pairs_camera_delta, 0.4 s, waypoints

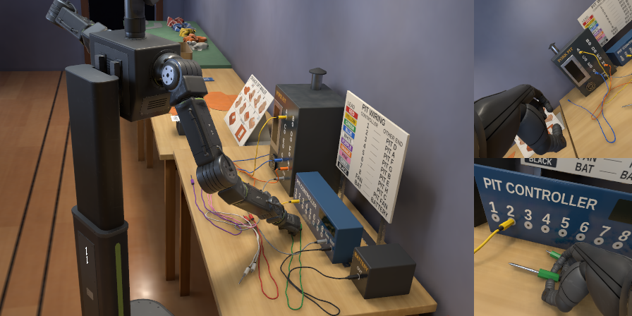R 184 255 1846, -8 57 82, 100 2 9, 3, tips 15 26 90, 15 48 92, 6 37 60, -8 34 54, -18 33 49. L -282 -298 2135, 28 84 47, -93 35 -7, 13, tips 14 -22 90, 14 -58 92, 5 -37 62, -8 -34 55, -18 -33 50. Base. Camera 994, 5 -91 -42

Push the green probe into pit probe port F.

R: position x=+0 y=+0 z=+0 grip=-3 thumb thumb_x=+0 thumb_y=+3 thumb_z=-1 index index_x=+1 index_y=-4 index_z=-2 middle middle_x=+0 middle_y=+0 middle_z=-3 ring ring_x=+0 ring_y=+1 ring_z=-4 little little_x=+1 little_y=+1 little_z=-3 | L: position x=+0 y=+0 z=+0 grip=+1 thumb thumb_x=+0 thumb_y=+0 thumb_z=+0 index index_x=+0 index_y=+0 index_z=+0 middle middle_x=+0 middle_y=+0 middle_z=+0 ring ring_x=+0 ring_y=+0 ring_z=+0 little little_x=+0 little_y=+0 little_z=+0 | base forward=+0 left=+0 turn_left=+0.0
